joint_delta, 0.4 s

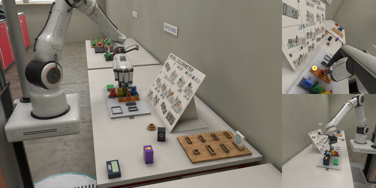R joints -45 25 107 -59 96 119, 456 212 91, 2 -8 -100, 2 -100 8, 0, tips 19 53 177, 23 83 178, 10 63 92, -14 60 82, -31 58 74. Torso joints 471. Base. Camera 245 -1022 592, 21 89 -40, 97 -23 -1

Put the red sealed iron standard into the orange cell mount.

R509520484519504526500t501507498i500494498m500500501r500500500l501500500 B500500500
